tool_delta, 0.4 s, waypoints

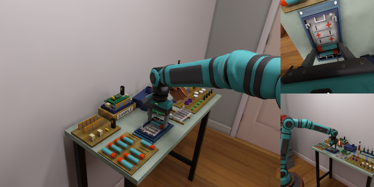R 110 533 788, 1 100 0, -79 0 61, 74. Camera 1348, 3 45 90, 100 -6 0

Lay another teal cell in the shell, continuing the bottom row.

R546510476500500500500
